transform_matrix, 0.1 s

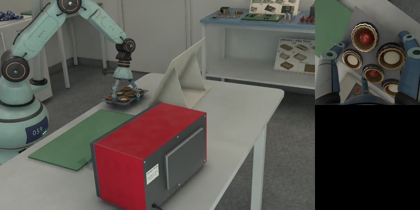R 320 283 791, 0 -32 -95, 1 95 -32, 136, tips 0 -59 151, 78 34 143, -77 32 143. Base. Camera 1295 -1247 1520, -42 82 -40, 90 43 -5
matrix: -1.000 0.010 -0.001 0.320 0.009 0.946 -0.325 0.283 -0.002 -0.325 -0.946 0.791; gripper: 0.136; thumb: 0.000 -0.059 0.151; index: 0.078 0.034 0.143; middle: -0.077 0.032 0.143
base: 0.000 0.000 0.000

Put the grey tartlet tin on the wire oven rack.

matrix: -1.000 0.009 -0.003 0.320 0.010 0.946 -0.323 0.284 0.000 -0.323 -0.947 0.812; gripper: 0.121; index: 0.046 0.027 0.150; middle: -0.044 0.025 0.151
